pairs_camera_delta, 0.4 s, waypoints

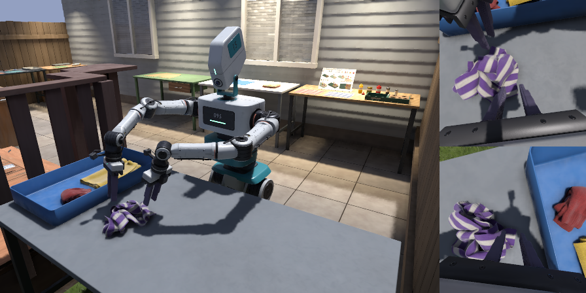R -472 218 1286, -11 97 23, -58 -25 78, 38. L -297 228 1251, -32 82 47, 50 -28 82, 37. Base. Camera 739, -1 -93 -37

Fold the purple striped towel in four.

R: position x=-3 y=+50 z=+17 rotation rx=-1.3 ry=-0.8 rz=+1.7 | L: position x=+2 y=+50 z=+19 rotation rx=-0.3 ry=-5.3 rz=-2.5 | base forward=+0 left=+0 turn_left=+0.0
